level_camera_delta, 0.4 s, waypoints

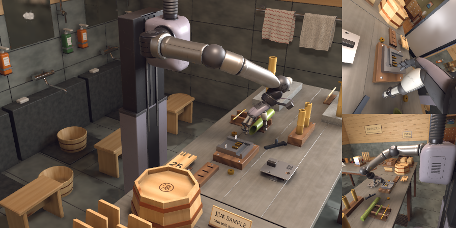R 333 778 1427, 1 100 -1, -96 0 -28, 71, tips 13 -2 105, 20 82 106, 5 82 105, -8 34 54. Base. Camera 874, 0 44 90, 100 0 0

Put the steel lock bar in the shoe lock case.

R554505518500394500488t500505499i500492499m500492500r500500501 B500500500
